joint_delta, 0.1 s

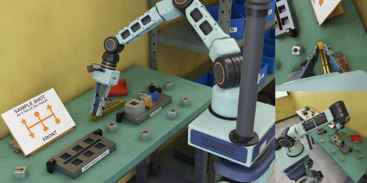R joints 36 64 47 88 -24 43 -76, 598 57 45, 5 42 -91, 99 -10 1, 21. Torso joints 398. Base. Camera -508 1223 987, 53 -70 -47, -80 -60 -3

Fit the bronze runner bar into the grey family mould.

R508490500524501490504488
